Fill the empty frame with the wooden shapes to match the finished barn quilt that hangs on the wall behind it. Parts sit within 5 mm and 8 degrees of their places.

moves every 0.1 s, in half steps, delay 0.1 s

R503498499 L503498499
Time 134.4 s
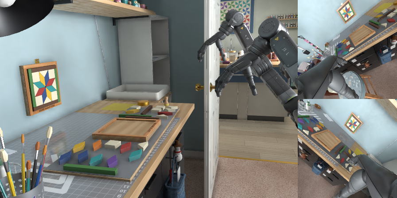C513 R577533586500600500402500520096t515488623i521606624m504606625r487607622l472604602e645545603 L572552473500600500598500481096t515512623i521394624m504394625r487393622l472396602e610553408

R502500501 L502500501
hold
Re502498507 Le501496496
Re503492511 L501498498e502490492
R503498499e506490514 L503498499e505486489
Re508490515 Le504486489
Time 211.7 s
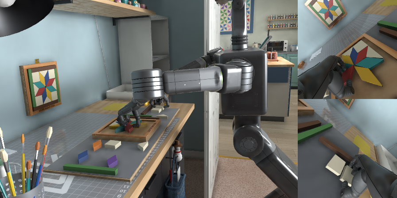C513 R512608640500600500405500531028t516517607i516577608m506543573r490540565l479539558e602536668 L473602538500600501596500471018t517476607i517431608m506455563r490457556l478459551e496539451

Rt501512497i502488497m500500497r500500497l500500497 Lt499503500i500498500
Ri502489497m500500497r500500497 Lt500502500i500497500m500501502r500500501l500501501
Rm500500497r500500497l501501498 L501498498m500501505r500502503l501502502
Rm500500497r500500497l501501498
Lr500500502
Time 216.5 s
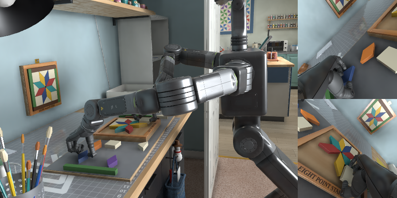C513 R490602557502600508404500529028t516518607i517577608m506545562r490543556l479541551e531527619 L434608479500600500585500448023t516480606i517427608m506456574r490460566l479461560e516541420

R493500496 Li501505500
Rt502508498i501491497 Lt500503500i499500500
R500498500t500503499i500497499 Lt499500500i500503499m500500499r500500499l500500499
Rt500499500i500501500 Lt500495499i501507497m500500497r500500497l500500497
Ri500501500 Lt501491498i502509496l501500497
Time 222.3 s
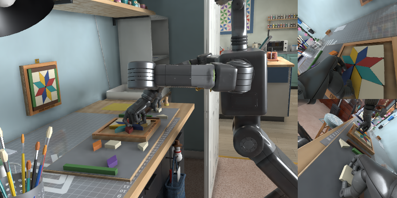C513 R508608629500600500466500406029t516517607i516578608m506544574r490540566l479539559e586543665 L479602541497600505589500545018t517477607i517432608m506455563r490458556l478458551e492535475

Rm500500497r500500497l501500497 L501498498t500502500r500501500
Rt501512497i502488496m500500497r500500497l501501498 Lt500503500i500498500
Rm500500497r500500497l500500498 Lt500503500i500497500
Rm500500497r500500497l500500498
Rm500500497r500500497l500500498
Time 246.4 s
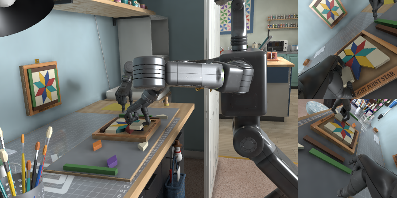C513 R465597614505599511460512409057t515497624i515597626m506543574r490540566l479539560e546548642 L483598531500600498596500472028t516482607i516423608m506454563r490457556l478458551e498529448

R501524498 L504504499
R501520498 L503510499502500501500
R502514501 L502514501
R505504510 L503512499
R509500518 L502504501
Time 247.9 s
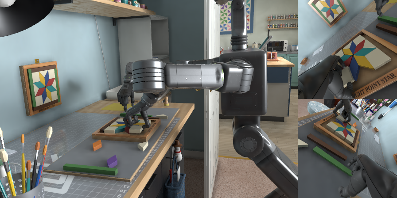C513 R468598616504599510460511409043t515506621i515586621m506543574r490540566l479539560e548549644 L482602532500600500596500473031t516484608i516421609m506454563r490457556l478458551e498532448

R521496479495500503500t501510488i502490490 L503480490t501492497i501506498m500502510r500503508l501503507
R524498478495500503500t502511494i502490495 L505474478t501487496i502511496m500501504r500501504l501501503
R524498478495502503500t501510497i501491498 L509478450t500499499i500500499m500500503r500500503l500500503
R524498478496500501500t500504499 L514488423500502500500t500503501i500499501r500500502l500500502e542496417
R524496478494500500500i501496500e515506511 L517496397l500500502e564502394
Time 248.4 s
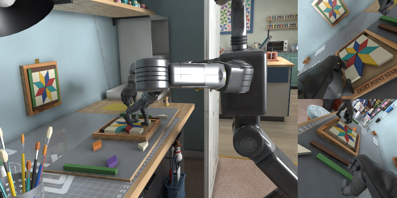C513 R473598611502600506459507409018t517523607i517570608m506543574r490540566l479539560e553551649 L483597525500600500596500473020t516477605i517427607m506457572r490460564l479461558e500531443

R522498477493500502500t500499500i500498500e515502511 L519498384r500500501l500500501e582512383
R521496479t500501500 L517500390e591520390
R523502480495500503500t501504500 L516508407e587524408
R520502483t500502499i500497499l500500499 L511514436
R517506486496500501500t500502500i500499500l500501500 L506520466
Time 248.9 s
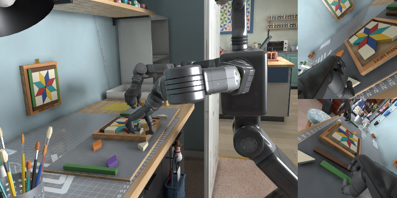C513 R478598605501600502460502409015t517525607i517567607m506543574r490540566l479539560e558551652 L487598499500600500596500472024t517480607i517426608m506457574r490460566l478461560e520534417

R511512491t500502499i500498499 L504518489498502499500
R506514495t501501500i500501500 L501510496
R503514499 L500500500500500500500
R502512501499500502500t500500501i500501501l500499500
L502498501
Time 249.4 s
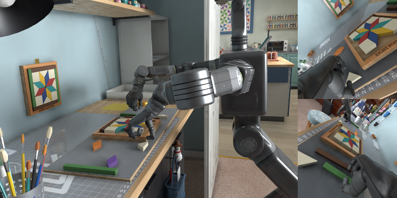C513 R480601604501600500460501409013t518527606i518566607m506543574r490540566l479540560e559553652 L487601497500600500596500471024t517480607i517426608m506457574r490460566l478461560e525536413

hold
hold
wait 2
R502510501
R502522501500498500500
R503528499
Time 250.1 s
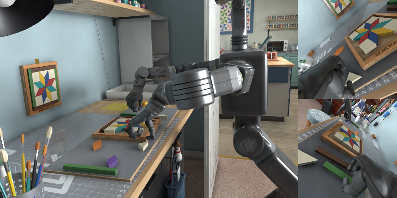C513 R480603604500600500460500409013t517527607i518567608m506543574r490540566l478539560e560554653 L487601497500600500596500471024t517480607i517426608m506457574r490460566l478461560e525536413

R503524499
R502516501
R502510501t500503500i500497500
Rt500505500i500495500
hold
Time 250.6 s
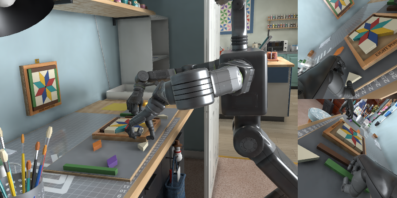C513 R480608604500600500460500408011t517528607i518565608m506543574r490540566l478539560e560557652 L487601497500600500596500471024t517480607i517426608m506457574r490460566l478461560e525536413

Ri500495500
R502502501t500499499i500499499
Rt501501498i501497498m500500499r500500499l501501499
Rt500502498m500500497r500500497l501501498
Rt500503499i500496499l501500497
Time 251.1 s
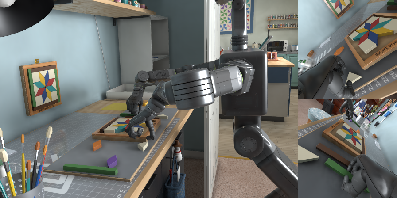C513 R480608604500600500460500408006t518531606i518562607m507543573r490540565l479539559e559557652 L487601497500600500596500471024t517480607i517426608m506457574r490460566l478461560e525536413

Rt500504499i501495499m500500497r500500497l500500497
Rt500505498i501494498m500500497r500500497
Rt500506498i501493498m500500497l500501498
Rt500507497i501492497m500500497r500501498l500501498
R504500501
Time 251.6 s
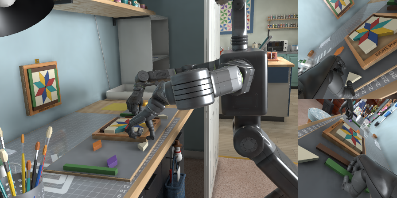C513 R480608603500600500460500408006t518531606i518561608m507543568r490540561l479540555e559557652 L487601497500600500596500471024t517480607i517426608m506457574r490460566l478461560e525536413

R503498503t501508496i502491496m500501498r500501498l500501498
R501494503
R502478501t501509495i502490495m500501498r500501498l500501498
R503458497
R505438478500498500500t500510495m500500497r500501498l500500498
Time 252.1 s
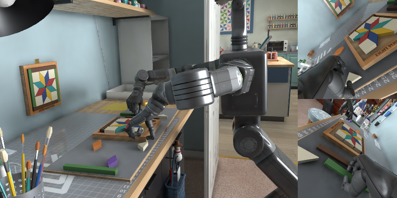C513 R480605604500600500460500408006t518531607i519561608m507545565r490541558l478541553e559557652 L487602497500600500596500471024t517480607i517426608m506457574r490460566l478461560e525536413

R508432452501496498500e485468495
R513450412499492497500e471474485
R518478382499488497500r499501499
R520498374499488497500
R517498386499488497500
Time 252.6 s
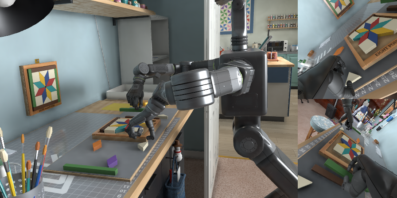C513 R482595585502600500466500406006t518531607i518561608m507544563r490543556l478541551e554551649 L487601497500600500596500471024t517480607i517426608m506457574r490460566l478461560e525536413

R515506417
R510510447498494499500
R507510477
R504506495
hold
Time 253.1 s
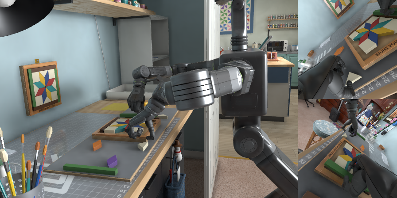C513 R485597569503600499471500404006t518531607i518561608m507544563r490543556l478541551e547553642 L487601497500600500596500471024t517480607i517426608m506457574r490460566l478461560e525536413

hold
hold
R502498501
hold
hold
R501498503
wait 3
R504502501501502503500 L504508501
R504508499501502504500e503496503 L504520501500502500500
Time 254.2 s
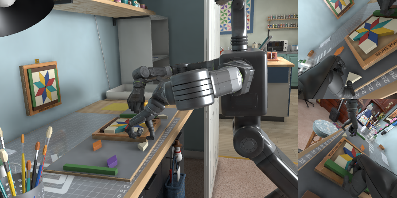C513 R485597569503600499471500404006t518531607i518561608m507544563r490543556l478541551e547554642 L487602497500600500596500471024t517480607i517426608m506457574r490460566l478461560e525536413

R502512501501502504500 L504526501
R500510500 L502524501
R498508499 L502518501
R494502498 L501510503t500497500i500503500
R492498498 Lt500495500i500505500
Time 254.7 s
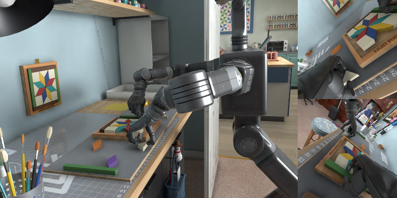C513 R484600569501600500470500405006t518531607i518561608m507544563r490543556l478541551e548554643 L487607497500600500596500470024t517480607i517426608m506457574r490460566l478461560e524538414

R496498499 Li500505500
R500502500 Li501505500
R502506501 Lt500501500i500501500
R502508501 Lt500499499i501504498m500500499r500500499l500500499
R502508501t501508496i501492496 Lt500494498i501507497m500500497r500500497l501500497
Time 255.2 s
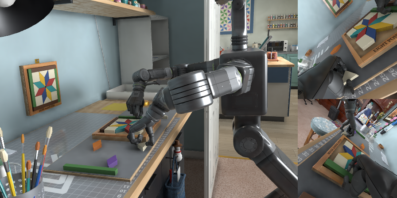C513 R483601569501600500470500405006t518531607i518561608m507544563r490543556l478541551e547554642 L487608497500600500596500470018t517477607i517431608m506457574r490460566l478461560e523538414

Rt500503499i500497499 Lt501491497i502509496
Rt500499500i500501500 L502496501i501508497m500500497r500500497l501499497
Rt500498500 Lt501489497i501510497m500500497r500500497l501500497
Rt500497500i500503500 L502496501m500500497l500500498
Rt500498500i500503500m500499503r500499502l500499501 Li502511496m500500497r500500497l500500498
